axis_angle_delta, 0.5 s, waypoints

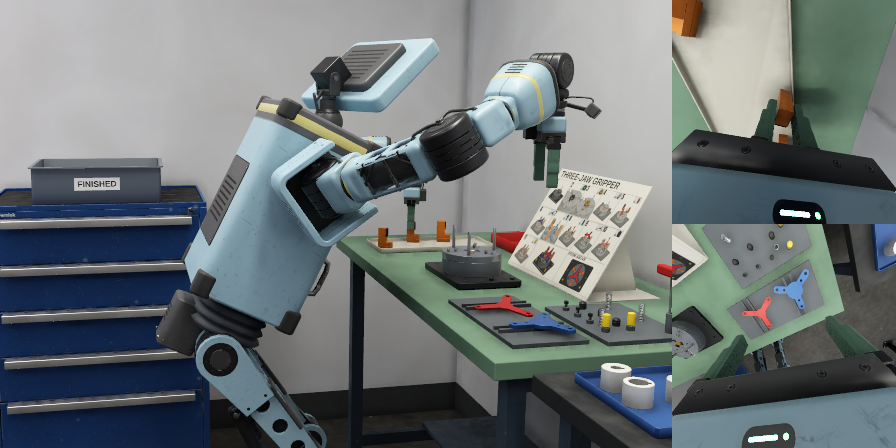R 462 -401 309, 1 0 -100, -27 -96 0, 110. L 505 530 58, 0 0 -100, 31 95 0, 22. Base. Camera -327 -1887 487, 23 96 -17, 97 -24 1

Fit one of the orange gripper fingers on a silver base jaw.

left position: 0.0 0.0 2.8; gripper: 0.9
base: 0.0 0.0 0.0
